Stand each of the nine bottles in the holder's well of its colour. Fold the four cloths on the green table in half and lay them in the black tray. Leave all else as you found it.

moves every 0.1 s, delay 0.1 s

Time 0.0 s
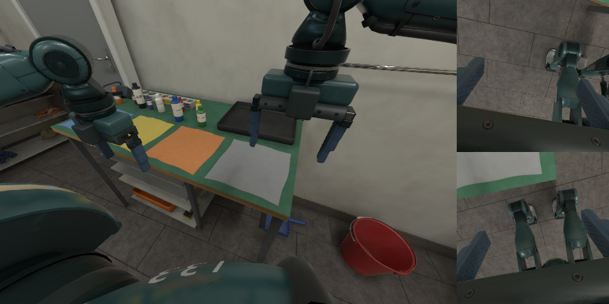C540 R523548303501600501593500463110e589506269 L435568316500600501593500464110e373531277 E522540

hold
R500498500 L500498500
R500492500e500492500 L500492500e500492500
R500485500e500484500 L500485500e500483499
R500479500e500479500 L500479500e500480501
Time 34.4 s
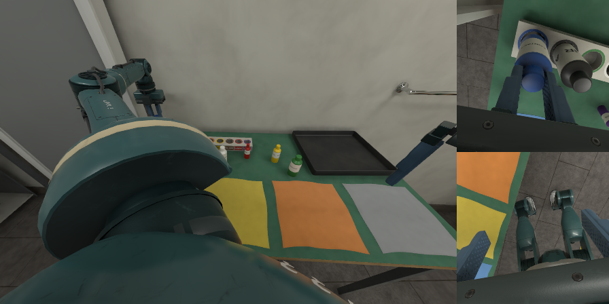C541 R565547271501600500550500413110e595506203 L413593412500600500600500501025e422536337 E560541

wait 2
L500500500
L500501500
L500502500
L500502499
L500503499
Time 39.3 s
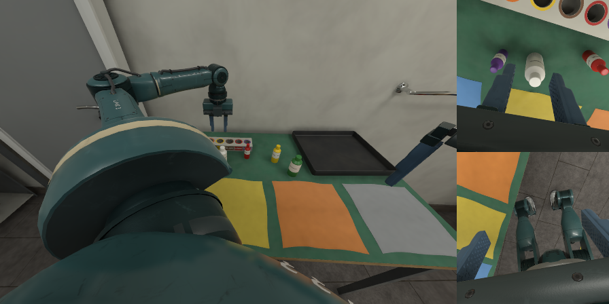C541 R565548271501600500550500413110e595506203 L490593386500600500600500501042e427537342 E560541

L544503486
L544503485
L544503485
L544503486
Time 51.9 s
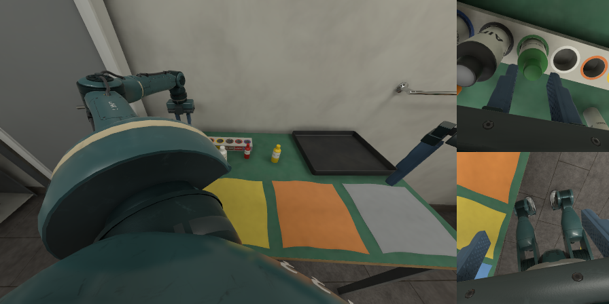C541 R565547271501600500550500413110e595506203 L445602410500600500600500501036e423538338 E560541

L524490483500499500503
L530495478
L533499475
L535501474
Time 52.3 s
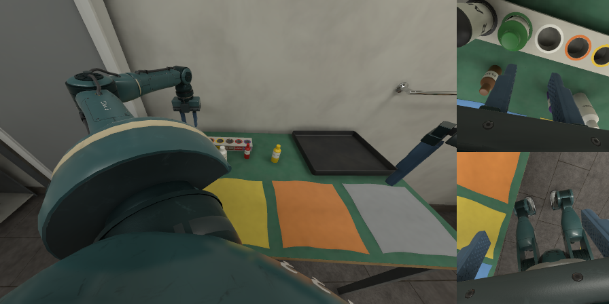C541 R565547271501600500550500413110e595506203 L455597403500600500600500502039e420536336 E560541

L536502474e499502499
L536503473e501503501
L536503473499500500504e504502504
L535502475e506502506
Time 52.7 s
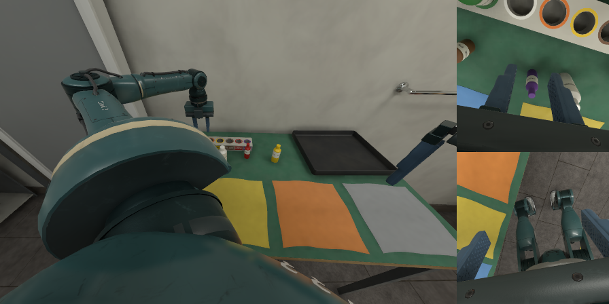C541 R565547271501600500550500413110e595505203 L473598390500600501600500502039e420536336 E560541

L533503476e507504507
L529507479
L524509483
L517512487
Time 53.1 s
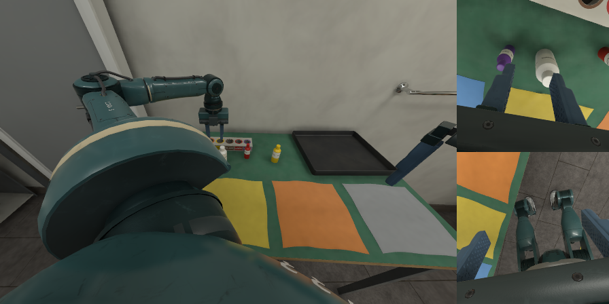C541 R565547271501600500550500413110e595506203 L485600381500600500600500502043e423538338 E560541

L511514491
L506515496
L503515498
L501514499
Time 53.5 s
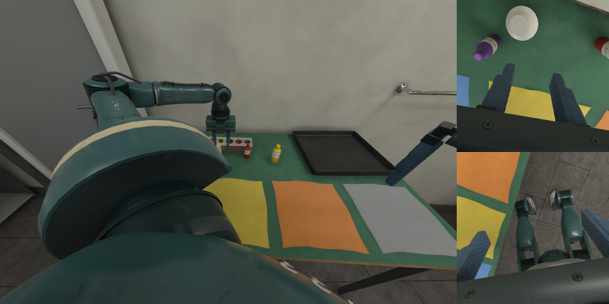C541 R565548271501600500550500413110e595506203 L491606377500600500600500502043e425538340 E560541

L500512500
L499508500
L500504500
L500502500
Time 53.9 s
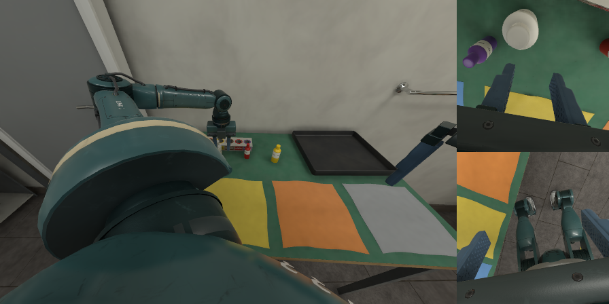C541 R565547271501600500550500413110e595506203 L491611377500600500600500502043e426538341 E560541

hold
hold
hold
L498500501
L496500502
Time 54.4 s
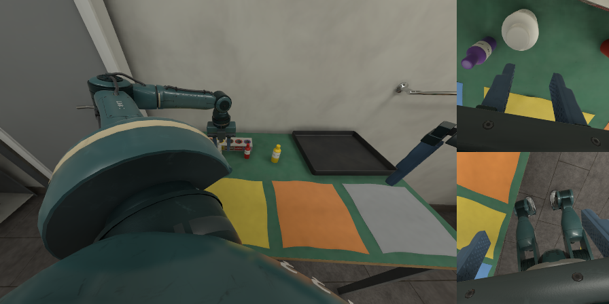C541 R565547271501600500550500413110e595506203 L491611377500600500600500502043e426538341 E560541

L493499504
L490499505500501500500
L489499507
L491500509
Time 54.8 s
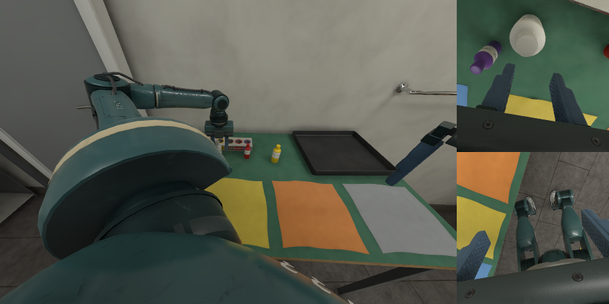C541 R565547271501600500550500413110e595506203 L488611378500600500600500501043e425538340 E560541

L494500512
L496500513
L499500513
L500500512
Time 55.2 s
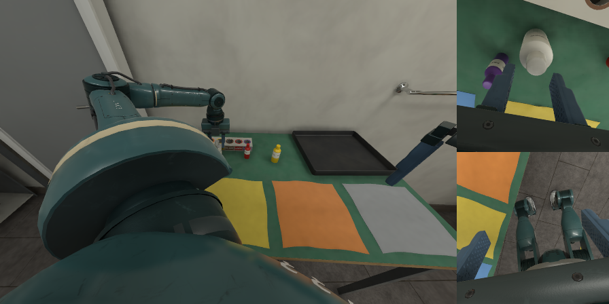C541 R565547271501600500550500413110e595506203 L485611383500600500600500501043e425538340 E560541

L500500509
L499499506
L500499503
L500500501
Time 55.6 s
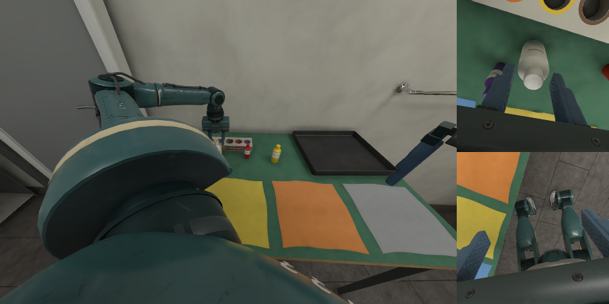C541 R565547271501600500550500413110e595506203 L485611387500600500600500501043e427538342 E560541

hold
hold
L500500500500500499497
hold
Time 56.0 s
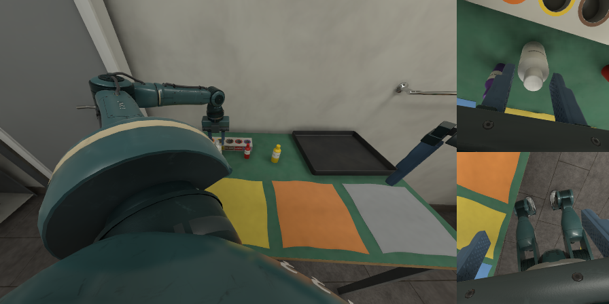C541 R565547271501600500550500413110e595506203 L485611387500600500600500501043e427538342 E560541

L500500500501500500488
hold
L500500500500500500500
hold
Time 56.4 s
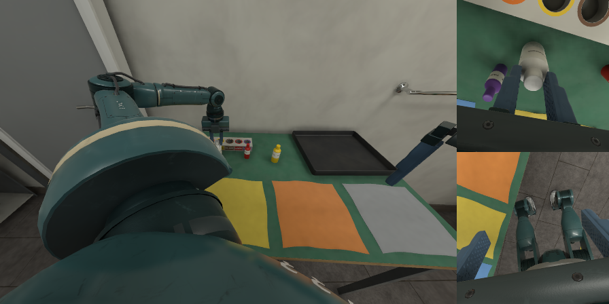C541 R565547271501600500550500413110e595506203 L485611387500600501600500501028e426538341 E560541

hold
hold
L500500500500500500472
hold
hold
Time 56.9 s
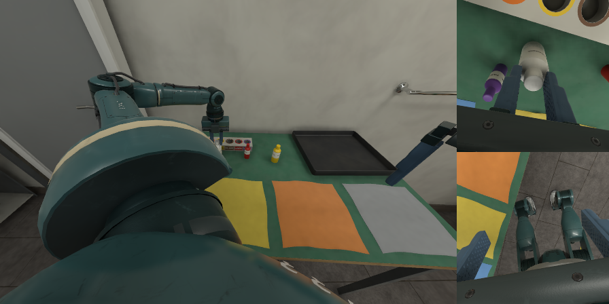C541 R565547271501600500550500413110e595506203 L485611387500600500600500501023e427538341 E560541

hold
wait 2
L500497500
L500494500
L500487500
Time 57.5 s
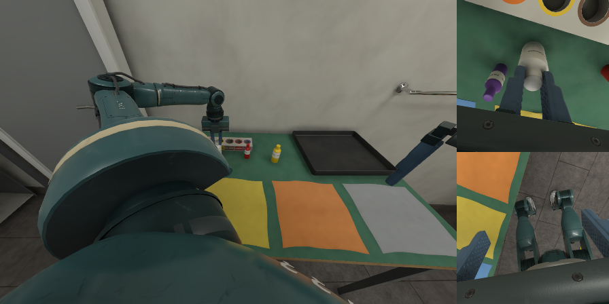C541 R565547271501600500550500413110e595506203 L485610387501600500600499501020e426538341 E560541

L500482500
L499477501
L496475504
L492477508499500501500
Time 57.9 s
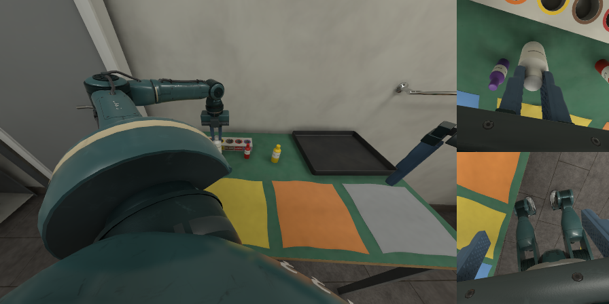C541 R565547271501600500550500413110e595506203 L484602388501600500600499501020e425537340 E560541

L488481511
L484487515500500500500
L479492518e497503498
L477497520
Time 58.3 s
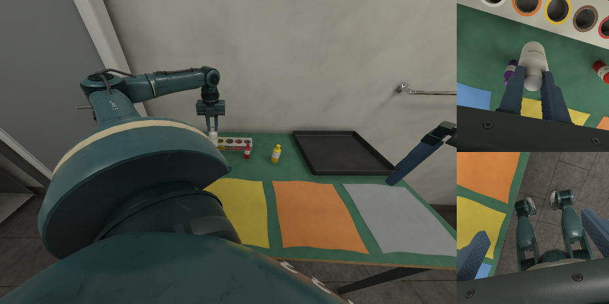C541 R565547271501600500550500413110e595506203 L478594393500600500600500501020e424538340 E560541

L476499521
L476500521
L477501521
L479503520
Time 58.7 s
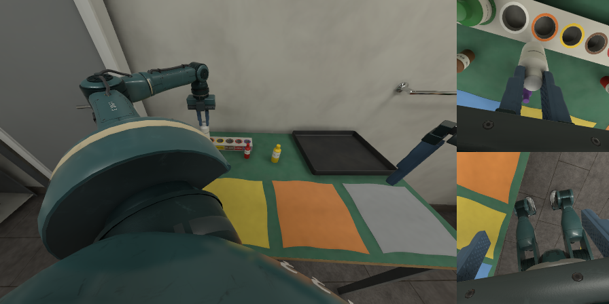C541 R565547271501600500550500413110e595506203 L469594401500600499600500501020e425538340 E560541

L481506517
L485509513
L490510510
L495510506
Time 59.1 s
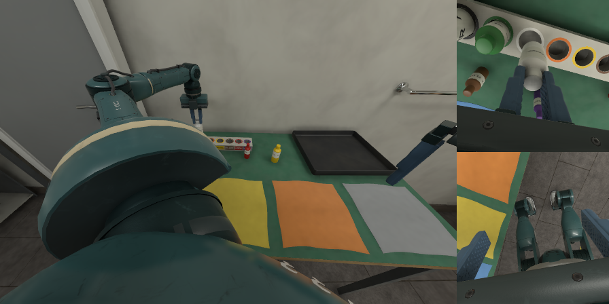C541 R565547271501600500550500413110e595506203 L460597409500600499600500501020e427539342 E560541

L498509502
L499507500
L500504500
hold
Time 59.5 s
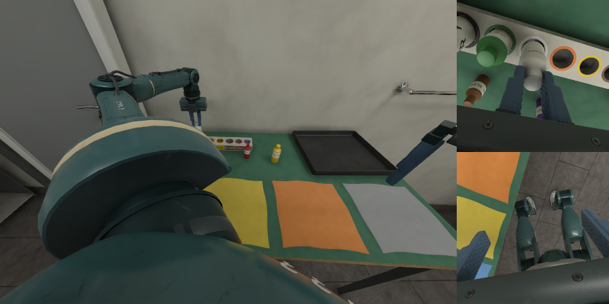C541 R565547271501600500550500413110e595506203 L459600410500600500600500501020e427539342 E560541

L500500500
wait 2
L500500500
L501501500
L500502500
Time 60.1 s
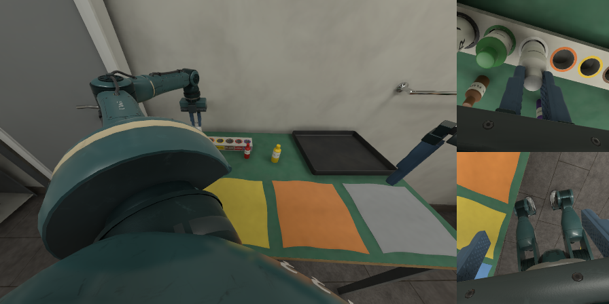C541 R565547271501600500550500413110e595506203 L459601410500600500600500501020e427539342 E560541

L500502500
L500502500
L500503500
L500505500
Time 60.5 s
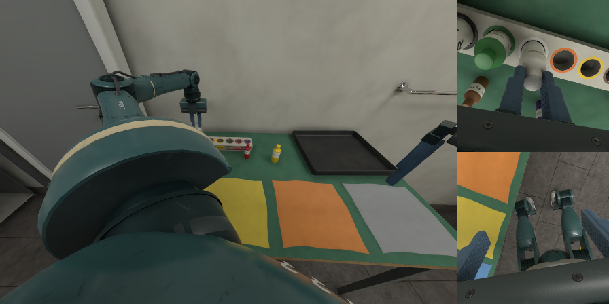C541 R565547271501600500550500413110e595506203 L459602410500600500600500501020e428539342 E560541

L500507500
L500508500
L500508500
L500509500
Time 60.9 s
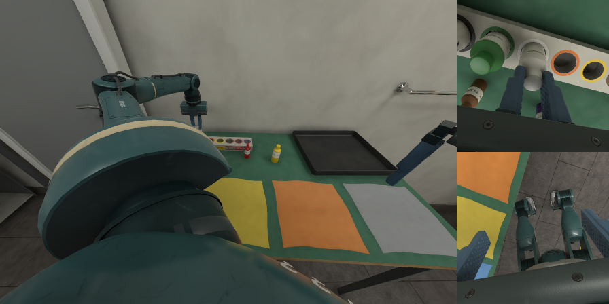C541 R565547271501600500550500413110e595506203 L459605410500600500600500501020e428539342 E560541

L500509500
L500507500
L500504500
hold
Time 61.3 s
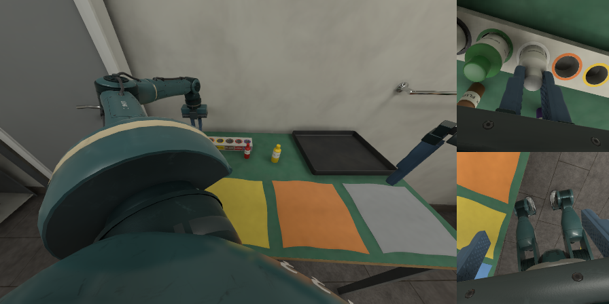C541 R565547271501600500550500413110e595506203 L459609410500600500600500501020e429539343 E560541

hold
L500501500500500500513
hold
hold
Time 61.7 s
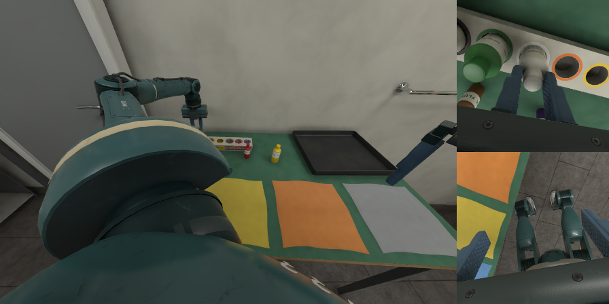C541 R565547271501600500550500413110e595506203 L459609410500600500600500501030e428539343 E560541

hold
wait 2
L500498500
L500494500
L499489500
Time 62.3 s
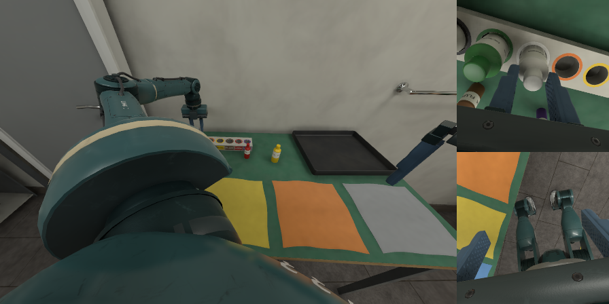C541 R565547271501600500550500413110e595506203 L459609410500600500600500501033e428539343 E560541

L499485499
L495482497
L490481494
L482484488
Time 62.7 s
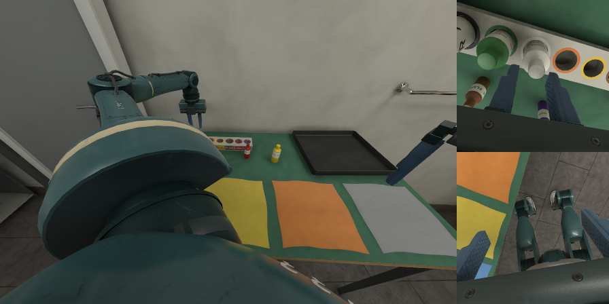C541 R565547271501600500550500413110e595506203 L458602409500600500600500501033e427538341 E560541

L475488484500500500503e479495482
L468494479
L464499477
L461501475
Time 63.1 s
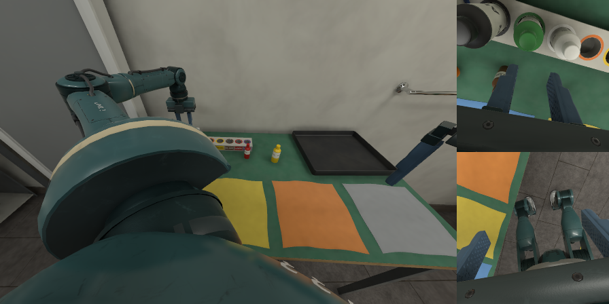C541 R565547271501600500550500413110e595506203 L446598402500600500600500501036e418536333 E560541

L461501474499500500503
L460501475
L460501475
L461502475e483499469
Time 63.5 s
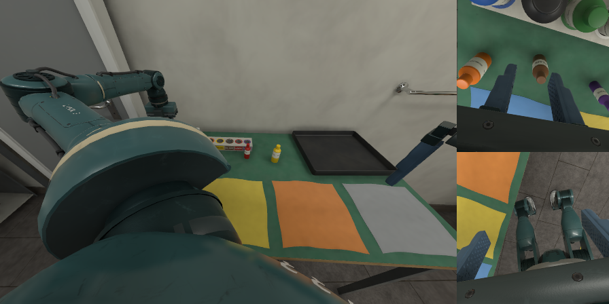C541 R565547271501600500550500413110e595506203 L428598391500600500600500501039e408532320 E560541

L463502476
L467504479
L471506482500499500503
L478508486
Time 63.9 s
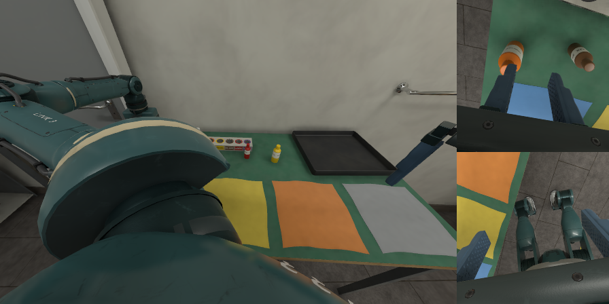C541 R565547271501600500550500413110e595506203 L413600381500600500600500501039e402532308 E560541

L485509490
L491507494
L495504497
L498502499
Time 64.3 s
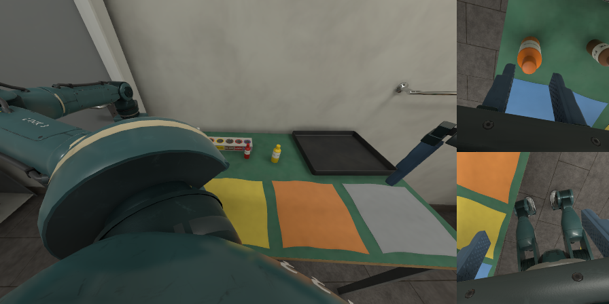C541 R565547271501600500550500413110e595506203 L407603377500600500600500502042e400532303 E560541

L499501500
hold
hold
L500503500
L499506501500500500495
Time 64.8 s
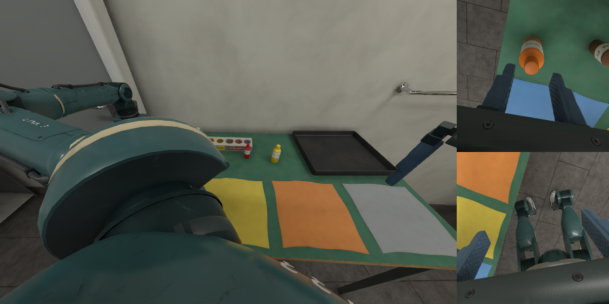C541 R565547271501600500550500413110e595506203 L406604377500600500600500502042e400532303 E560541

L499509501
L499511501500500500493
L499511500
L500510500500500500497
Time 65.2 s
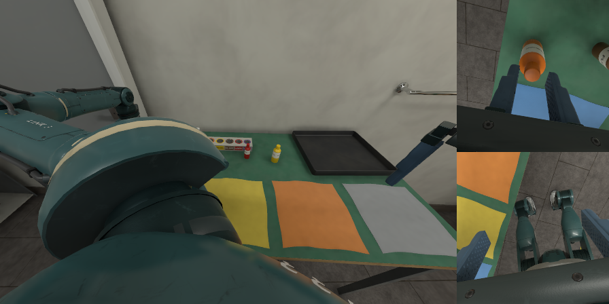C541 R565547271501600500550500413110e595506203 L406608377500600500600500502033e400534304 E560541

L500508500
L500505500
L500502500
L500501500
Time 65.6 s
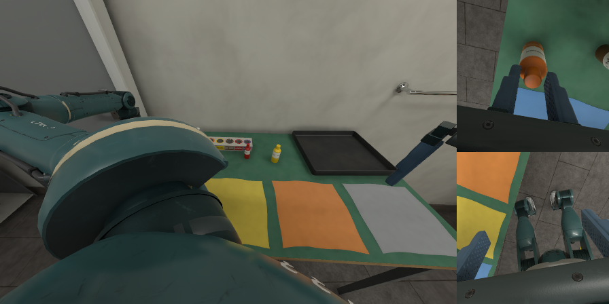C541 R565547271501600500550500413110e595506203 L406611377500600500600500502030e400535304 E560541

hold
hold
L500500500500500500471
hold
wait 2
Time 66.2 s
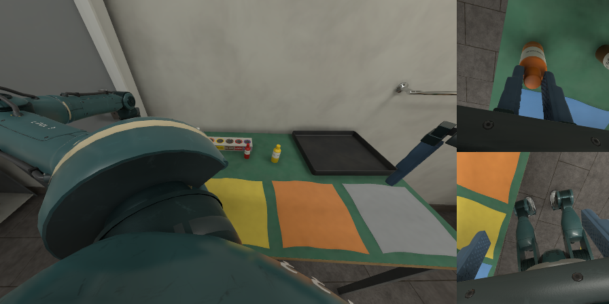C541 R565547271501600500550500413110e595506203 L406611377500600500600500502020e400535304 E560541

hold
hold
L500497500
L500492500
L500486500
